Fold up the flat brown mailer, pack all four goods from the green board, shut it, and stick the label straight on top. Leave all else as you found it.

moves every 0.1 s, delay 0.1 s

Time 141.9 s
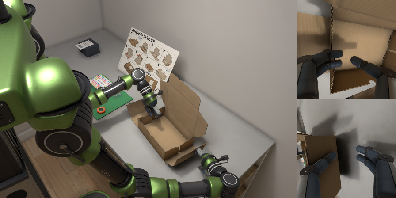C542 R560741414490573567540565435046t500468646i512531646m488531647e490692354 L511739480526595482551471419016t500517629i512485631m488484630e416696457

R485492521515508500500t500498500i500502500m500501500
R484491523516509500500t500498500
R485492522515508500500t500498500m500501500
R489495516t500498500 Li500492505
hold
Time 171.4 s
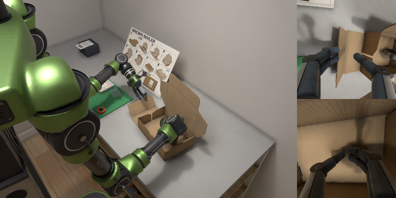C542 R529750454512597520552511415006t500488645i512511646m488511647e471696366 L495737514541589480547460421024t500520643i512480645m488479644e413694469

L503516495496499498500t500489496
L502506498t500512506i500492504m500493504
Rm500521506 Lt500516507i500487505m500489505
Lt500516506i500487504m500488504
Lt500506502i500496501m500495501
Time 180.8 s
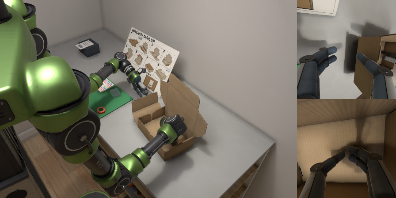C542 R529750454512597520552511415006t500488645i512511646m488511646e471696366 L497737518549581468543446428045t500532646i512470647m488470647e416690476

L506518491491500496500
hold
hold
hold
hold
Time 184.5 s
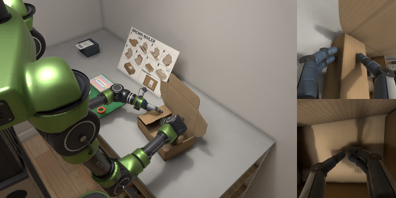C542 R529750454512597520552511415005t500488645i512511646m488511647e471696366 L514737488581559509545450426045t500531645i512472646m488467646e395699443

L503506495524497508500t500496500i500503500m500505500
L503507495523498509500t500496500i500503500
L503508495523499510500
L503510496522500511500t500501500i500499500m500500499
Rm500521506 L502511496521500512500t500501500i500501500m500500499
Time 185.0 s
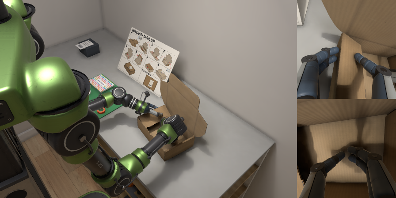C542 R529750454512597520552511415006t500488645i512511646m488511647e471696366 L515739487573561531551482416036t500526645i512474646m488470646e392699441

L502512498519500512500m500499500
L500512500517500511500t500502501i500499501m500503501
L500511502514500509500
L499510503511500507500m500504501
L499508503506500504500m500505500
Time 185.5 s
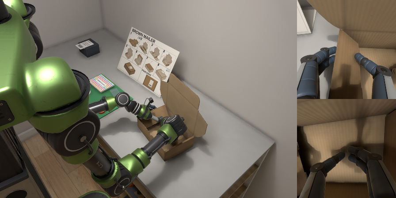C542 R529750454512597520552511415005t500488645i512511646m488511646e471696366 L515743487564561546552511415040t500528645i512471647m488472647e392699441

L498506503502500501500m500505500
Rm500522506 L498504503498500499500m500506500
L498503504496500498500t500497499i500503499m500502499
L498503504495500497500t500489497i500509498m500506498
L498503504496500497500t500484496i500513497m500509497
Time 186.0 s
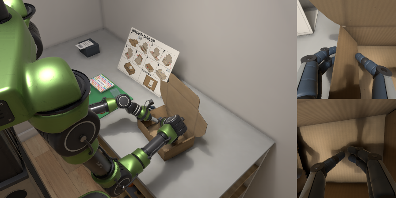C542 R529750453512597520552511415005t500488645i512511646m488511646e471696366 L514745489564561547551512415036t500528645i512473647m488478646e392699441

L498502504497500498500t500479492i500516495m500513495
L498501504497500499500t500478491i500514495m500514495
L497501505498500499500
Lt500479492i500513496m500515495
Lt500478492m500513496
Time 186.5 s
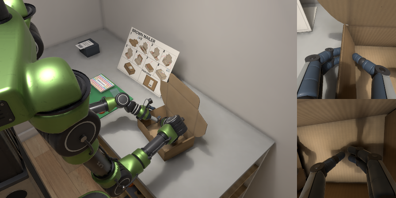C542 R529751453512597520551511415005t500488645i512511646m488510646e471696366 L513746490565561544551506414019t500521643i512484644m488486644e392699441

Rm500524507 L498500503
Lt500478491m500513495
L499500502
Lt500477491
hold
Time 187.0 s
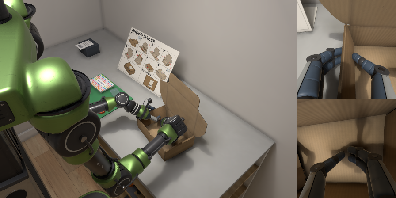C542 R529751453512597520551511415005t500488645i512511646m488510646e471696366 L513746490565562544552507415017t500520644i512486644m488487644e392699441

Rm500525507
hold
hold
L499500502497500498500t500479491i500510497m500512496
L499500502495500497500t500480492i500509497m500511496
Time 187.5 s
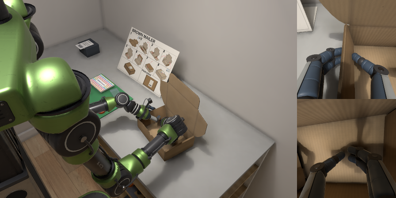C542 R529751453512597520552511415005t500488645i512511646m488510646e471696366 L513746490565562544552506415016t500519644i512485644m488487644e392699441

Rm500526507 L499500503495500497500
L499502502
L499504502t500482492i500508497
L499505502500500499500
L499507502501500500500t500482493i500507498m500511496
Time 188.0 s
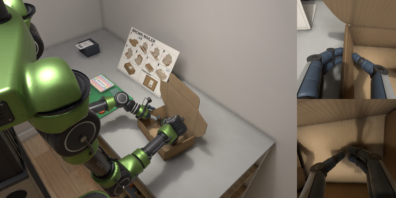C542 R529751453512597520552511415005t500488645i512511646m488510646e471696366 L513746490567562541552501414016t500519644i512486644m488487644e392699441

Rm500526507 L499508502502500501500
L499510502
Rm500527507 L499511502502500500500
Lt500484493i500508497
L499510501
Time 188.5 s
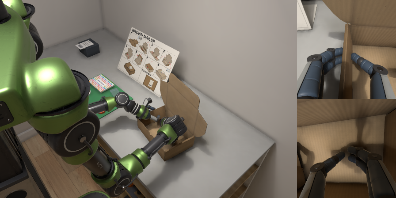C542 R529750454512597520552511415005t500488645i512511646m488510646e471696366 L513746490565562543553504415013t500517643i512487644m488487644e392699441

Lt500483493i500510497m500511496
hold
hold
hold
L499511501
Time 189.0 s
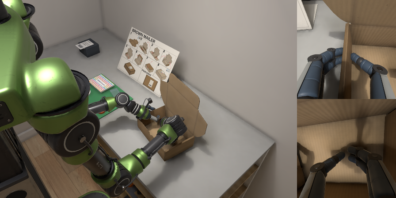C542 R529750454512597520552511415005t500488645i512511646m488510646e471696366 L513747490564563544553505415012t500516643i512487644m488488644e393699441

L499513501
L499515501
L499516501501502498500
L499518501
L499519501
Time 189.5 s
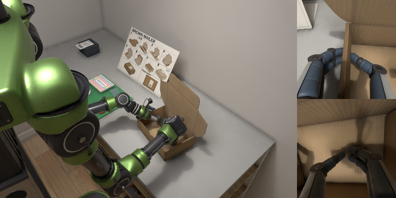C542 R529750453512597521552511415005t500488645i512511646m488510646e471696366 L513747490563563544554506416009t500514643i512487644m488488644e393699441

L499519500
L499520500501503497500t500486494i500510497m500512496
hold
Rm500527507
L499519500
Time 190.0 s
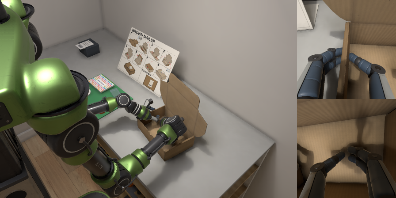C542 R529750453513597521552511415005t500488645i512511646m488510647e471696366 L513747491562563546553509416006t500512642i512488644m488489644e393699442

hold
hold
L499516500t500483492i500514495m500515495
L499513500497503494500t500482491i500515494m500516494
L499509500496503494500t500482491
Rm500528506 L499506500496503494500t500481490i500515494m500516493
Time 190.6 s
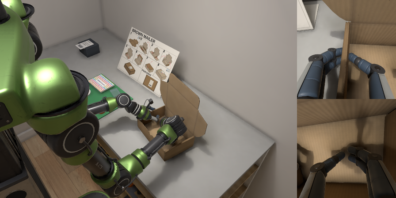C542 R529750453512597521552511415005t500488645i512511646m488510647e471696366 L513747491562564546554508416005t500511642i512489644m488490644e393699442

L499504500496503493500
L499501500497504493500
L499500500
L500500500498504494500
L500500500
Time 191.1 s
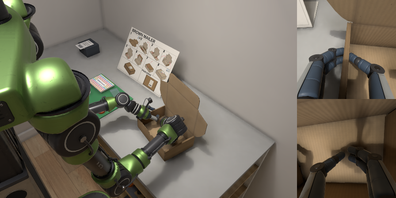C542 R529750454512597520551511415005t500488645i512511646m488510647e471696366 L513747491563564543555503416005t500511642i512489644m488489645e392700441

hold
hold
L500502500t500483491i500513494m500516493
L500504500t500486493i500511495m500514494
L500505500501503496500t500488494i500510496m500513495
L500507500502503497500t500489495i500509497m500512496
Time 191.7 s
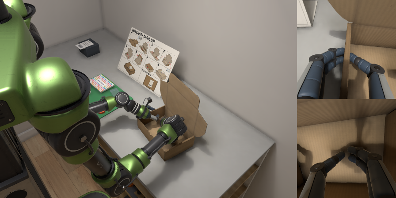C542 R529750454512597520552511415005t500488645i512511646m488511647e471696366 L513747491564564542554501416005t500511642i512489644m488489645e393699441

L500510500t500490496i500508497m500511496
L500512500503503497500t500491496
L500515500503503497500i500507497m500509496
L500517500503503497500t500491496i500507498m500509497
L500518500503503497500i500506498
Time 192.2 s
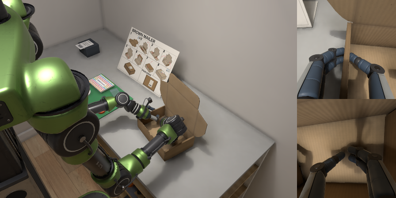C542 R529750454512597520552511415005t500488645i512511646m488511647e471696366 L513747491563564543554503416005t500511643i512489644m488490645e393699442

L500519499503503497500
L500519499i500507498
L500519499
hold
hold
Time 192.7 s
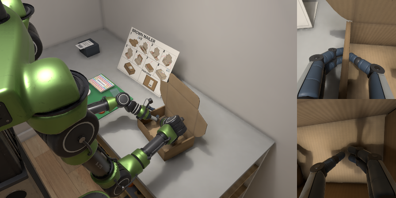C542 R529750454513597521552511415005t500488645i512511646m488511647e471696366 L513748491562565544553506416005t500511643i512489645m488490645e393699442

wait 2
L500518499
L500519499t500493498i500506498
L500520499m500508498
Lm500507498
L500520499499502494500t500493497
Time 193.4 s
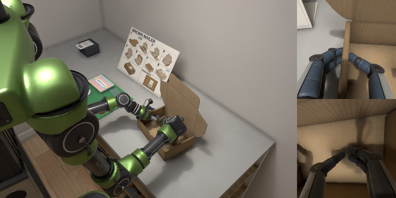C542 R529750454513597521552511415005t500488645i512511646m488511647e471696366 L513748491562564545553508416005t500511643i512489645m488490645e394699442

hold
hold
hold
Lt500495498i500505499m500506498
L500520499496501493500t500496499i500504499m500505499
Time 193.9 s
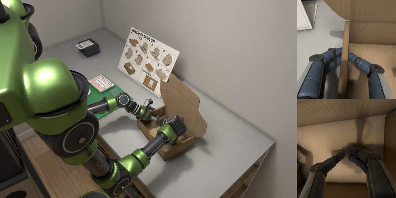C542 R529750454513597521552511415005t500488645i512511646m488511647e471696366 L513748491562564545552509415005t500511643i512488645m488490645e394699442

Rm500527505 Lt500497499i500503499m500504499
Lt500498499i500502499m500503499
Lt500499499m500503499
Rm500527506 Lt500499500i500502500
Lt500499500m500503499
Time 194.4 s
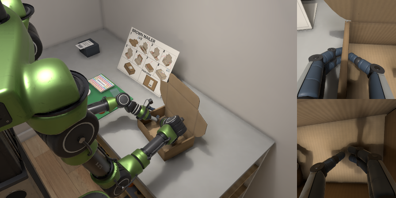C542 R529750453513597521552511415006t500488645i512511646m488512646e471696366 L513748491563564545552508415006t500512643i512487645m488489646e394699442

Lt500499500i500502500m500502499
Rm500526506
hold
hold
Rm500525506 Lt500499500m500503500
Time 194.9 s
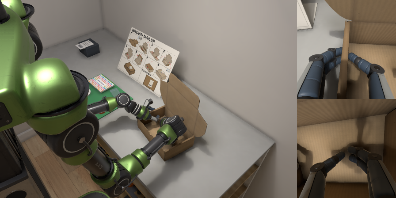C542 R529750453513597521552511415006t500488645i512511646m488512646e471696366 L513748491563564545553507415007t500512643i512487646m488488646e394699442

Rm500525507 L499516500i500501500m500502500
R500509498 L499511500t500500499i500501500m500501500
R500507498499500500500 L500506500t500502500i500499500m500499500
R500504498 L500502500t500503500i500497500m500497500
R500502498m500525506 L500498500t500504501i500495500m500496500
R500499498m500524506 L500496500t500507501i500493500m500492500
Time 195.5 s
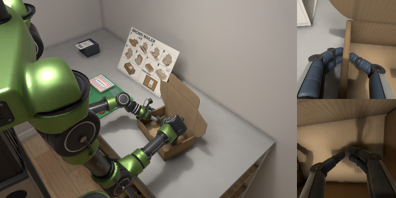C542 R529750454512597520551511415007t500488645i512511646m488513648e470697366 L513748491563565543554504416012t500514644i512485646m488486646e393700441

R500496497 L500495500t500507501i500494500
R500493497m500519504 L500494500t500506501i500495500m500494500
R500486496500500498500t500493500i500507500m500521500 L498487498497502500500t500504501i500497501
R500477494500500495500m500514498 L495474496492501507500
R500469493500500492500m500494496 L492460495488501514500t500502501
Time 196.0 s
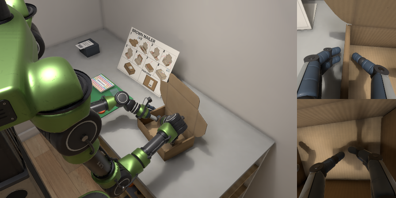C542 R529746453514597520552510415025t500484645i512515646m488537651e470697365 L513744490564565540552501414027t500522645i512478647m488479646e392700441

R500465492500500490500i500503500m500483496 L490450494487500519500m500499500
R501465491500501490500m500482496 L482447498487499521500t500509500i500492500m500491500
R501465490501501490500 L471449506487499521500t500517500i500483500m500483501
R503467486501501490500m500494499 L455459517489498519500t500517500i500483500m500482501
R506469478501500490500 L439474528491498515500m500488500
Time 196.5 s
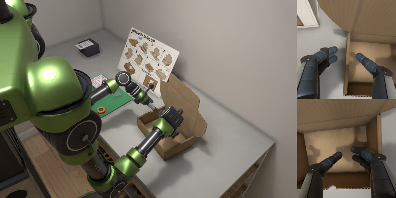C542 R530732449527594520552503415020t500481645i512518646m488519647e466698362 L504725491545585527552500414055t500537646i512465647m488465647e399699446

R510473469502500490500 L428487536492497512500
R514478460503500491500 L421494540493497511500
R517483454504500492500 L419497541494496510500m500499500
R519487451504500492500 L419497542495495510500i500499500
R520488450504501492500 L420498542498492508500
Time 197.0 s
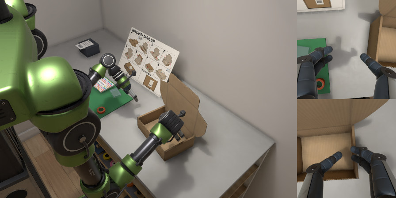C542 R536722434539589524552500415019t500481645i512518646m488518647e459699354 L473721506531593519556499417065t500541646i512460647m488459647e397699446

R520488449504501492500 L420498541502487505500
R519488449504500492500 L419499540506483503500
R519488449504500492500 L418499540510482503500
R516490458503500494500 L432499533510484504500
R510494473502501496500 L456499520
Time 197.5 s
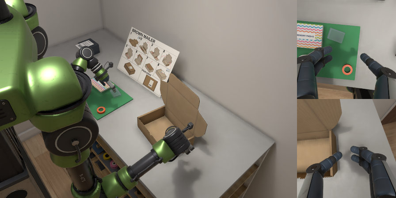C542 R544717414548583529552500415019t500481645i512518646m488518647e452699349 L442721523522593531571507430065t500542646i512459647m488459647e394699442

hold
hold
hold
hold
hold
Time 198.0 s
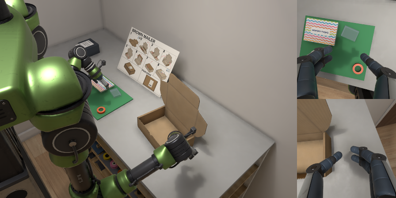C542 R545717411549582530552500414019t500481645i512518646m488518647e452699348 L437720526518592534574511433065t500542646i512459647m488459647e394699441

hold
L499500500
R500500498 L498500500
hold
hold
L499499499
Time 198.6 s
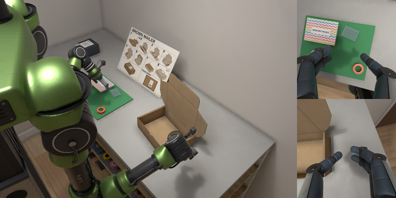C542 R545717411549582529551500414019t500481645i512518646m488518647e451699348 L436721526518592535574511433065t500542646i512459647m488459647e394699441

hold
hold
L504504503498490499500
L508509507496481499500
L512513511495473498500
L512513512495471498500
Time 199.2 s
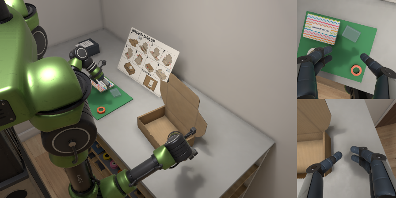C542 R545717411549582529551500414019t500481645i512518646m488518647e451699348 L438723528513593534584508446065t500542646i512459647m488459647e394699441

L513514512495470497500
L512513513495470497500
L513514513494470497500
L513513513494470498500
L513514513494470498500
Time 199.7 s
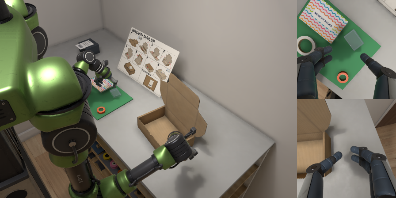C542 R545717411549582529551500414019t500481645i512518646m488518647e451699348 L443729533502596529599502485065t500542646i512459647m488459647e394699443

L513514512495470498500
L513514512495470498500
L513513513495470498500
L512513513495470498500
L512513513495471497500
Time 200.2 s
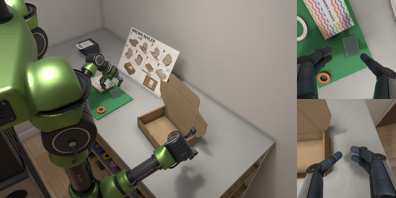C542 R545717411549582529551500414019t500481645i512518646m488518647e451699348 L449735538494598520596501527065t500542646i512459647m488459647e397699448

L508509509497479498500
hold
hold
hold
L500499499
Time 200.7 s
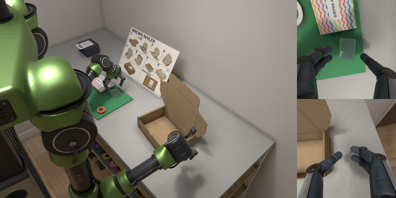C542 R545717411549582529551500414019t500481645i512518646m488518647e451699348 L451737541492598516590500544065t500542646i512459647m488459647e398699450

hold
L500504500
L500513500500499500500
L500521500500498500500
L500525500500497500500
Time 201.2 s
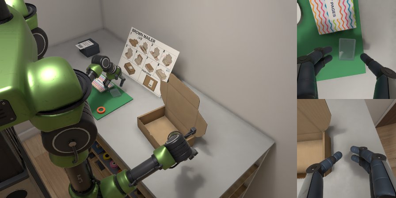C542 R545717411549582529551500414019t500481645i512518646m488518647e451699348 L451740541492598515589500545065t500542646i512459647m488459647e398699450

L501524501
L500522500
L500517500t500492500i500508500m500508500
L499511499t500488500i500512500m500512500
L499506500t500488500i500512500m500512500
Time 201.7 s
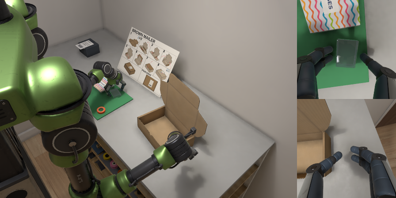C542 R545717411549582529551500414019t500481645i512518646m488518647e451699348 L451749541492598515588500547054t500536646i512465647m488465647e398699449

Lt500498499i500502499m500502499
Lt500494498i500504499m500505499
Lt500489497i500508498m500508498
Lt500487497i500510498m500510499
hold
Lt500488498i500512498m500511499
hold
